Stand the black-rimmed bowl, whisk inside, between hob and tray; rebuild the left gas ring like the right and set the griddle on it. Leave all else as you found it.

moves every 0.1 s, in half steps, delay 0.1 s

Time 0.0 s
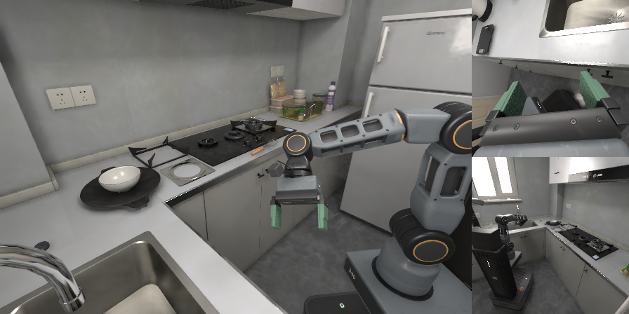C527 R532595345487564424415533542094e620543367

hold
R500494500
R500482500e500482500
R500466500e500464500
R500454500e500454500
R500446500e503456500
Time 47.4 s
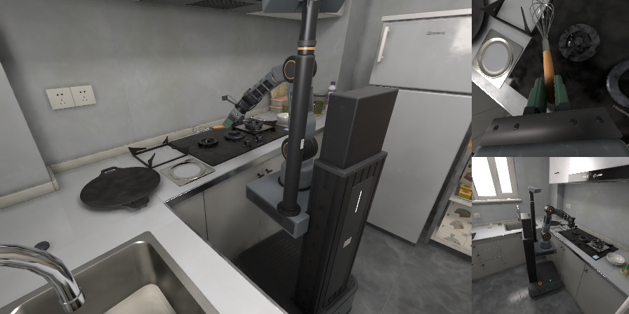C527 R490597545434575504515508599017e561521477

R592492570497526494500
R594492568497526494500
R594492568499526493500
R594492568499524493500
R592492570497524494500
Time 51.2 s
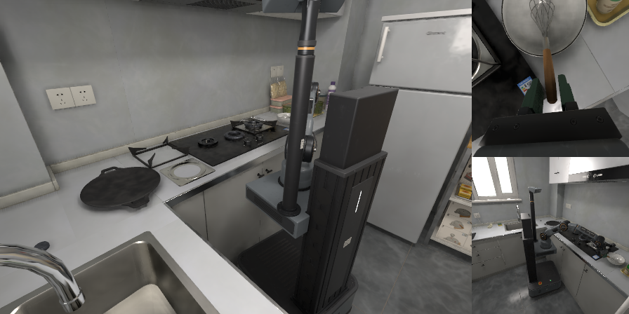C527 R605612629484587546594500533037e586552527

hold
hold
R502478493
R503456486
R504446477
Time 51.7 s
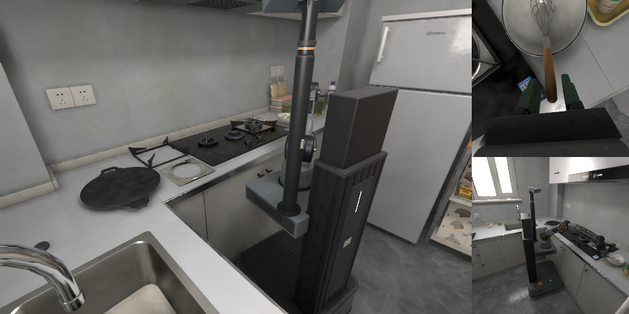C527 R605609629484587546594500533038e586550526

R499460473
R490492469
R483520467
R485524478
hold
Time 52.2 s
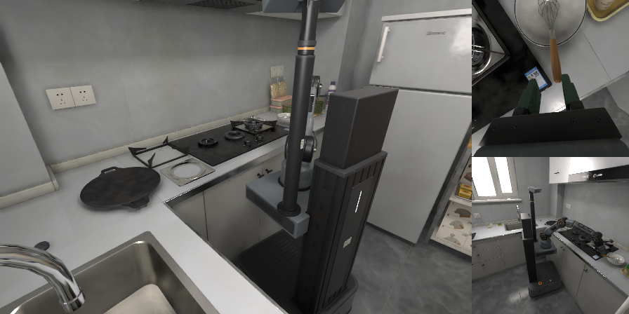C527 R603606621484587546594500533038e583543520

hold
R500500500
hold
B497500494
B492500482
B486500469
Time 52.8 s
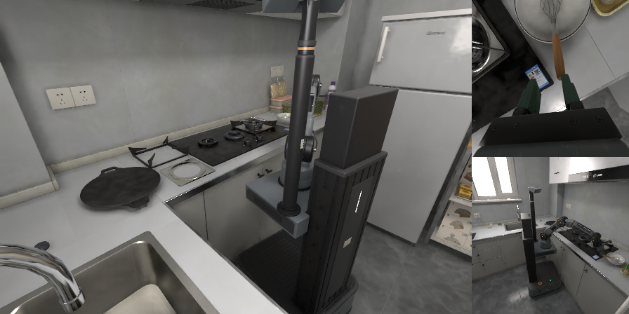C527 R605606620484587546595500532038e586543518

R504498499 B481501459
B476501451
R503500497 B472501443
B469501437
B467502430
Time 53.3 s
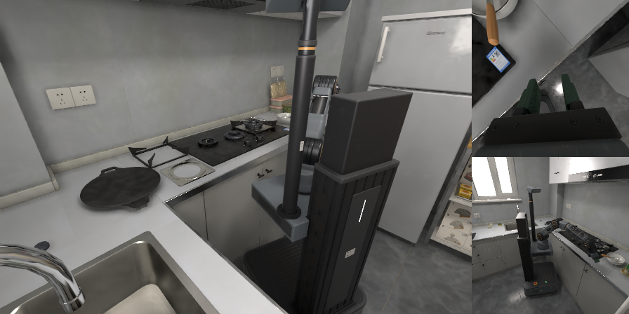C527 R642606600493587548599500514038e605543503

R501500499500502500500 B465502425
B464502424
R500498500 B466502426
B468502428
B470501434
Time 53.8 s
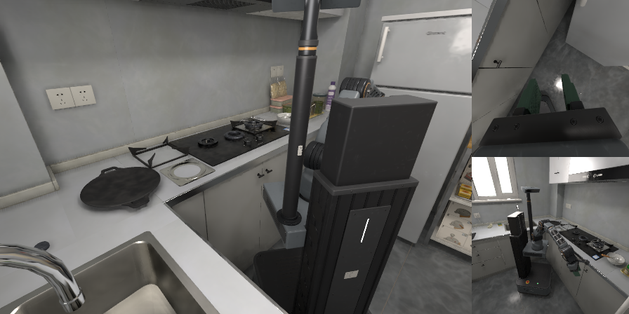C527 R688606558507587548599500485038e624543476

B473501442
B478501451
B483500460
R499500501 B488500473
R497500503 B494500485
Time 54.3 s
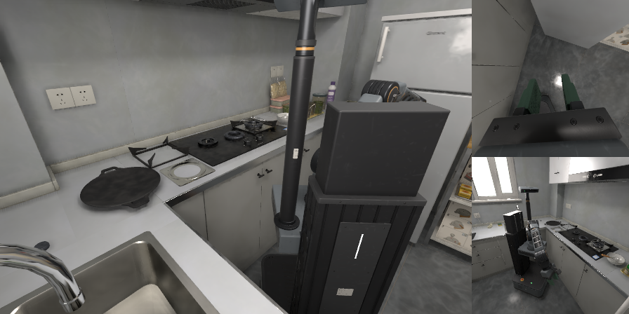C527 R710606525516587546594500467038e632543457

R497500506500498500500 B496500498
B493500511
B485500526
R499500499 B477499541
R497500500 B469498556
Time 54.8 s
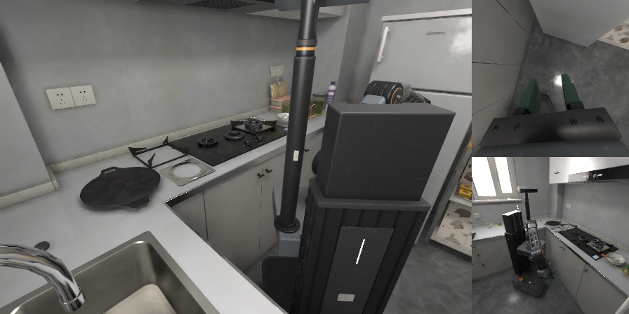C527 R706606524514587546596500470038e629543454

B463498567
B459497574
R500500500 B457496579
R499500501 B455496582
B454496580
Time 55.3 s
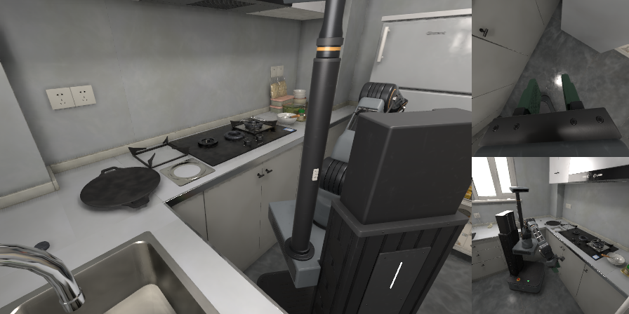C527 R675606530502587549600500495038e617543443

B456496575
B459496570
B464497561
B470498549
B477498537
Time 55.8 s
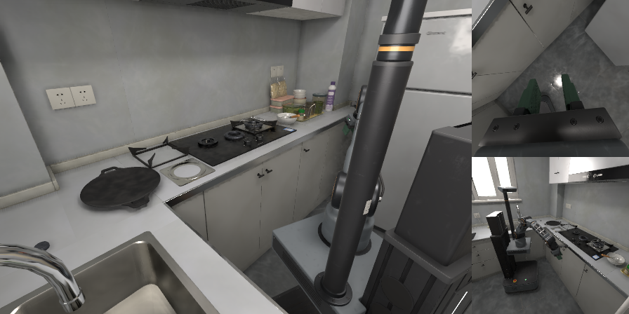C527 R643606528490587548598500520038e610543430

R503500500 B485499524
B494499511
R503500500 B504499505
B515499510
B528499521
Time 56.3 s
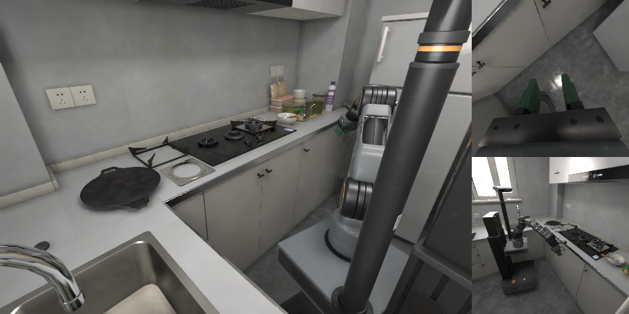C527 R635606527487587547596500526038e607543429

R497502503 B539500533
B549501542
B556502548
R499500501 B563502550
B567503553
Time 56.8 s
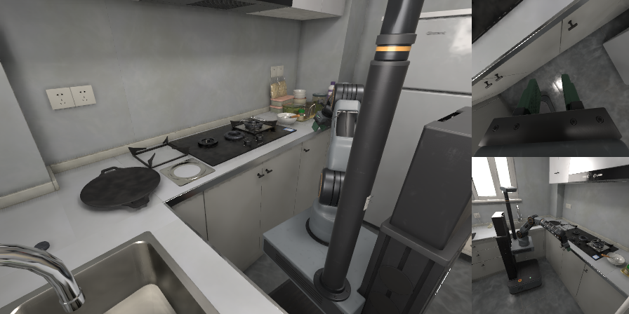C527 R602606551481587545593500538038e584543452

R497500500 B568503554
B568504555
B565504551
B560503546
B552503538
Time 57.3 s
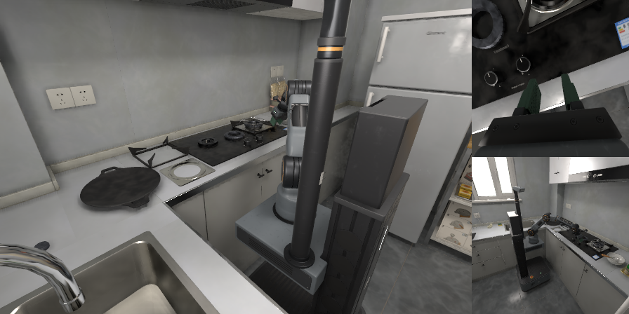C527 R553606577474587541585500553038e556543474

R503498500 B543502532
B532502524
R504498499 B521501514
hold
R504498499
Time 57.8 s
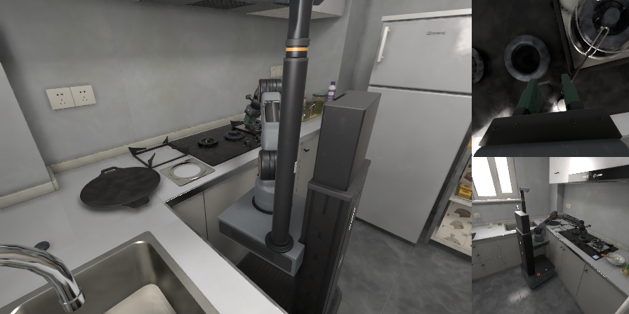C527 R519606589470588538579500562038e533543487

hold
hold
hold
hold
hold
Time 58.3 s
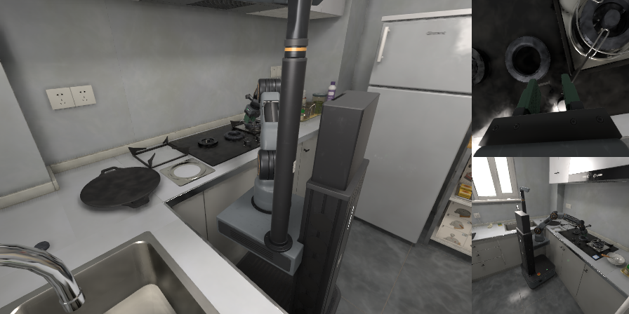C527 R520606589470587538579500562038e533543486

R480502472501494501514
R458502443500488503500
R440500422500484503500
R434502414500482503500
R431504409501482504500
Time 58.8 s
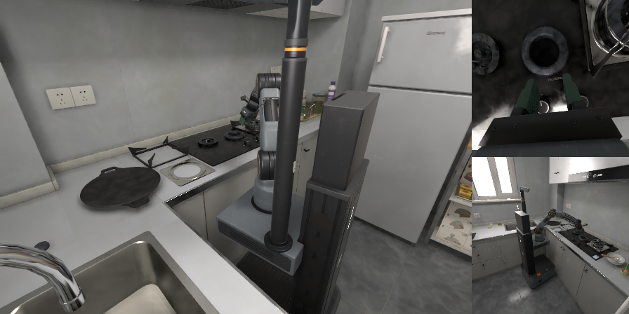C527 R509607574464587535572502569051e530535476

R431504406500482506500
R430504407500480506500
R430504407500480506500
R430504407500480506500
R430502407498480504500
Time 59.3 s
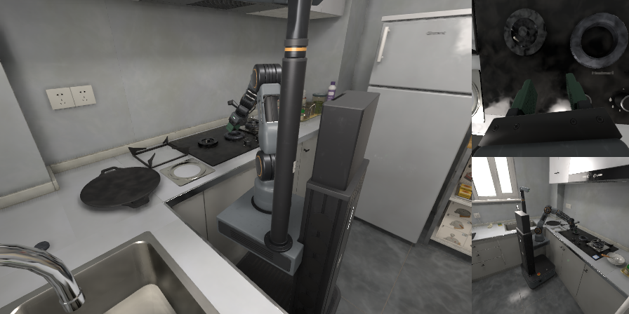C527 R490608550455584529559504581052e527527461

R430502407498480504500
R430504407500480506500
R431504409500480506500
R432502407500480506500
R431502406500480506500
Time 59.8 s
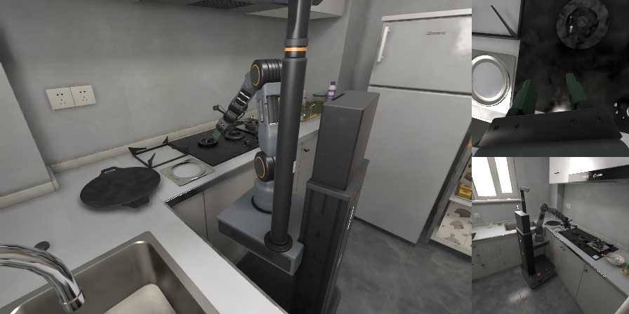C527 R472608526447582521544505590052e526523448

R430502407498482504500
R430502407498482504500
R430502407500480506500
R431502406500480506500
R430502407500480506500
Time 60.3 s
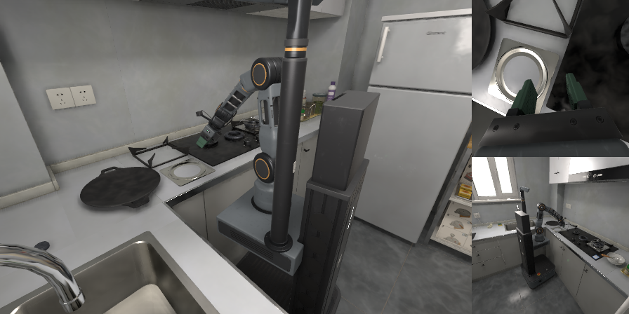C527 R454609501441580512528506596052e527521439

R431502409500480506500
R431502409500480506500
R430502407500480506500
R431502406500480506500
R431502406500480506500
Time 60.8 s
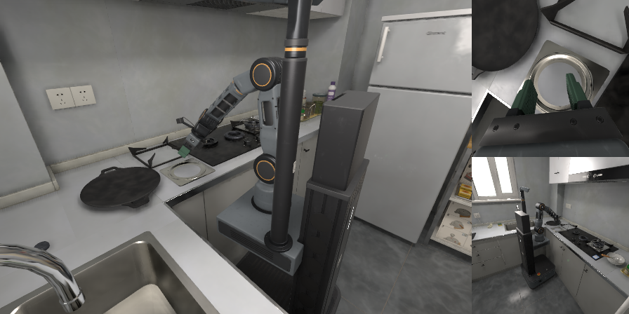C527 R436610477437578502510506599052e525521437

R430500407500480506500
R428500406498480504500
R428500406498480504500
R430502404500480506500
R430500407500480506500
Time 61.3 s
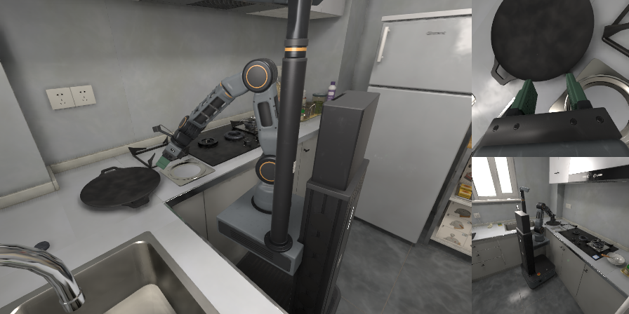C527 R418611452435575491493506600052e516523437

R430500407500482506500
R430500407500482506500
R430500404500480506500
R430500404500480506500
R430500404500480506500
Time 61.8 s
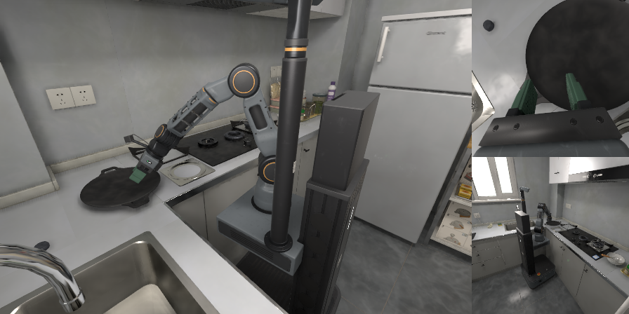C527 R400611428434573480476505597052e503527433

R431500406500480506500
R430500407500480506500
R428500406500480506500
R430500404498480504500
R431500406500480506500
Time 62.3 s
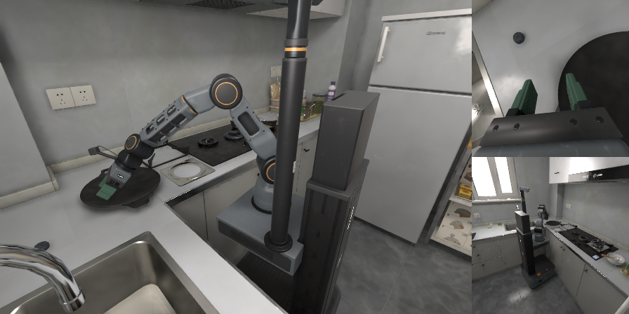C527 R382612403436570469459503591052e488535427

R431500406500482506500
R431502406500482506500
R430502404500480506500
R432500407500480506500
R440500419498484504500
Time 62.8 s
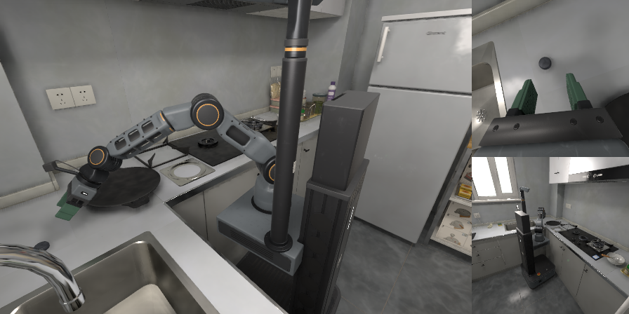C527 R365613379439568458444501583052e473550418

R453500438500488503500
R472500464500492503500
hold
hold
hold
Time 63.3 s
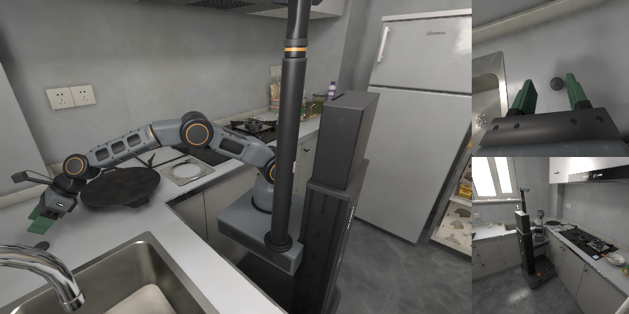C527 R359613370441567455439500579052e468559414

hold
hold
R499500501
hold
R499500501
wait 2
R492522500
R483544499
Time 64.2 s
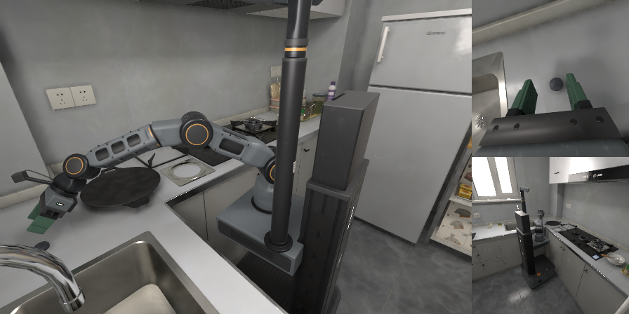C527 R358613370441567455439500579052e467560414

R479562498
R480560497
R483556494
R489544494
R496524496
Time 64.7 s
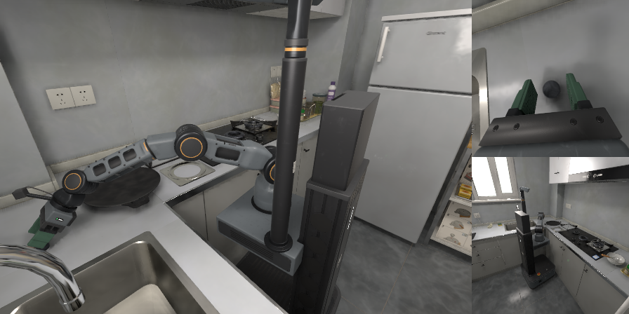C527 R353628370441567455439500579052e462572413

R499508499
hold
R500500500500500500460
R500498500500500500460
R500498500500500500460
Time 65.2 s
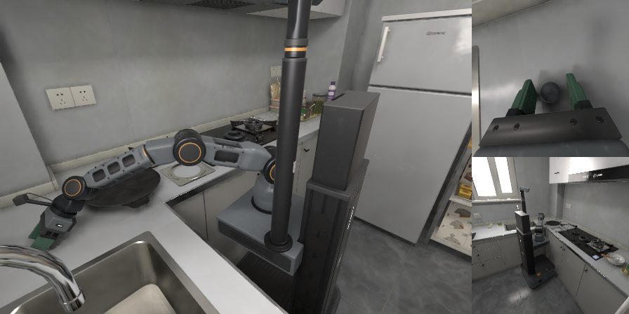C527 R353630369441567455439500579052e461572413

hold
R500500500500500500460
R501500501500500500464
hold
hold
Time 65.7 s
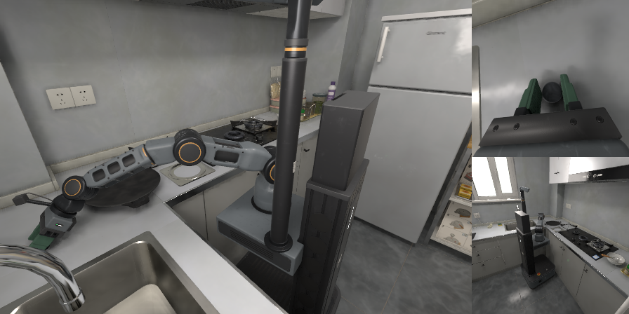C527 R353630369441567455439500579035e461572413

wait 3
R505478511500502500500
R513456526499504499500
R528448556494510497500
R541464579493516493500
R548472595492522491500
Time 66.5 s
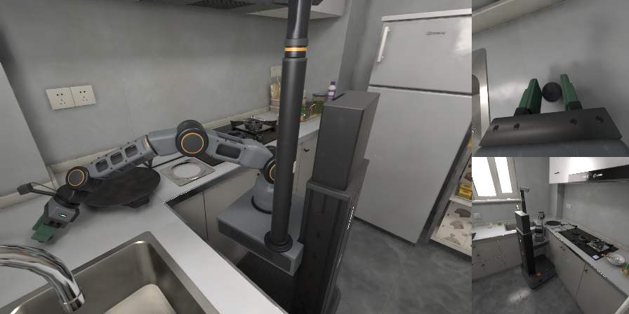C527 R357622377440567456443503582035e467559418

R549478599492524491500
R550482601493526493500
R552484602493526496500
R550488604494528497500
R549490605496530496500
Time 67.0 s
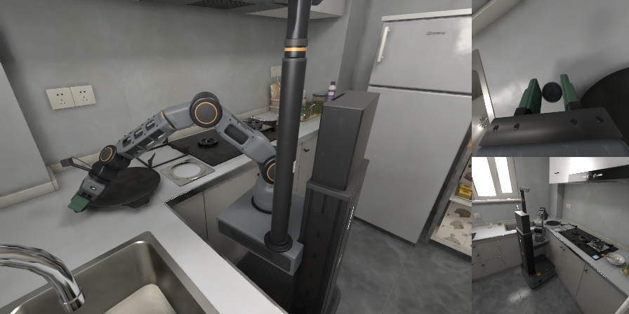C527 R370617403434567465463511592035e479542428

R549492602497530497500
R550492604499532499500
R552494605499532499500
R552496605500534497500
R549498605503536497500
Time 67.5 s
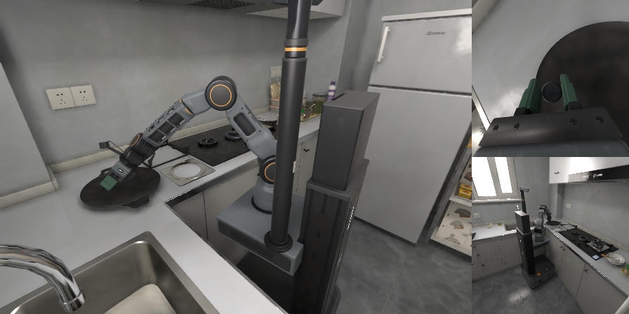C527 R383614430428568483490514599035e492533435

R547498603506538497500
R550498604507538499500
R550498604508538500500
R549498602508538500500
R549498602508538500500
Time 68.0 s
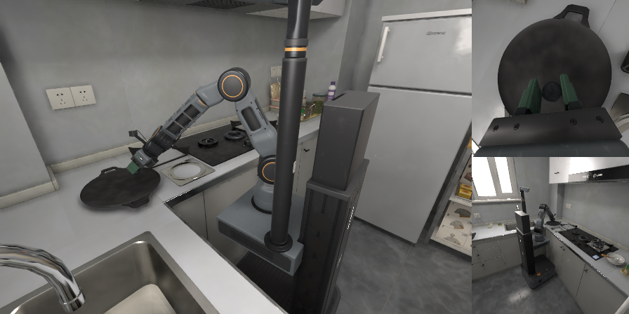C527 R396613457428568511524509597035e501528438

R550498601508538500500
R550498601508538500500
R550496601508538503500
R550496601508538503500
R549496602507538502500
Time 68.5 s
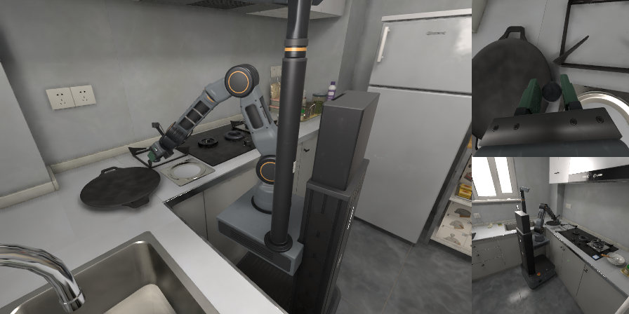C527 R410612483435565539554504584035e506526442

R553496604506540500500
R554496605503540500500
R553496604503540500500
R553498604501538499500
R553498604501538499500
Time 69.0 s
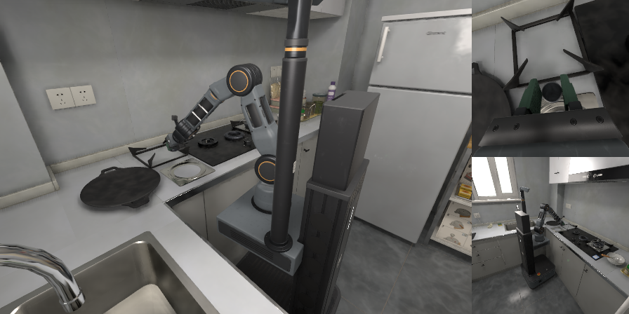C527 R424611510453564561580501561035e506527447

R556500604501540499500
R555500602501540499500
R555502602501538499500
R555504602500538500500
R555506602499538499500
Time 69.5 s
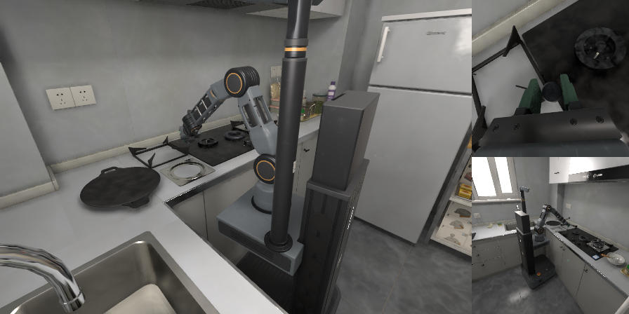C527 R439611536477564574595500530035e504531456

R555510602497538500500
R556514601497536500500
R553518598497534500500
R543526578497526500500
R528532556497518500500
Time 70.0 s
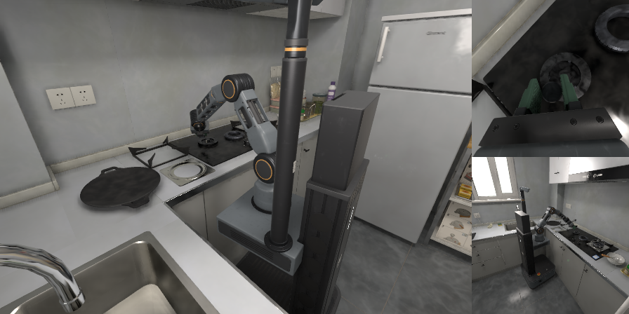C527 R453615562501566575600500498035e500539470

R515522530
hold
hold
hold
hold
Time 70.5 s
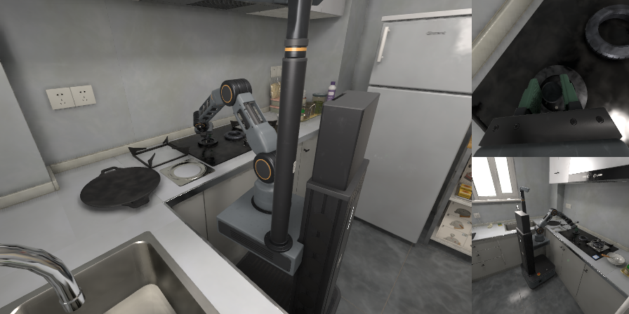C527 R456619567505567574600500493035e499541473

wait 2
R506510497
R510520496
R509524497
R504522499
R503518500499502501500
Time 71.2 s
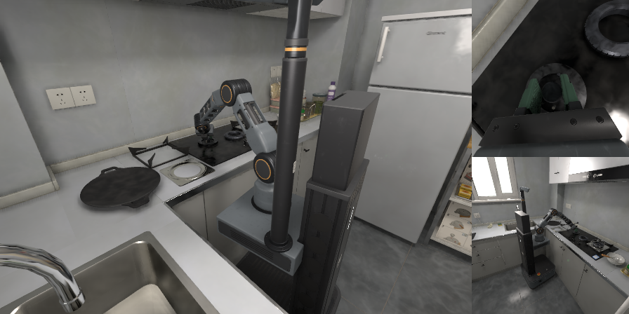C527 R457621567505566575600500493035e499542473

hold
hold
hold
R500504500
R500502500499500499510
R500502500499500499508
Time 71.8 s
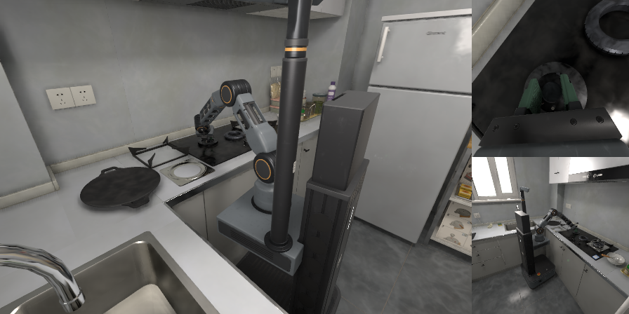C527 R457623567505567574600500492035e499542474

R501502501500500500500
hold
hold
R500500500
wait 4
R501500499
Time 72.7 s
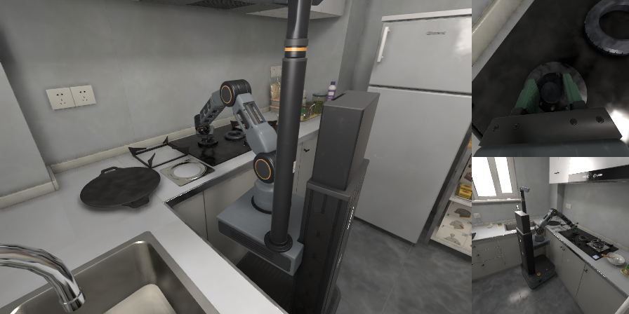C527 R458623567505567574600500492043e499542474

hold
hold
hold
R500474500
R500450497500498500531
R498446489501492499500
